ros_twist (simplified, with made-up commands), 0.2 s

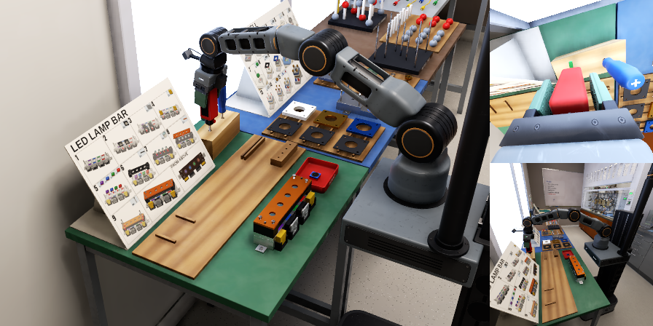R 716 -71 185, 21 -2 -98, -5 -100 1, 58. Base. Camera -155 1264 1029, 40 -72 -56, -87 -48 0

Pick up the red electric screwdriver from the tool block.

twist: {linear: {x: 0.000, y: 0.000, z: 0.000}, angular: {x: 0.00, y: 0.00, z: 0.00}}
gripper: {position: 0.022}
cmd_vel: {linear: {x: 0.000, y: 0.000}, angular: {z: 0.00}}
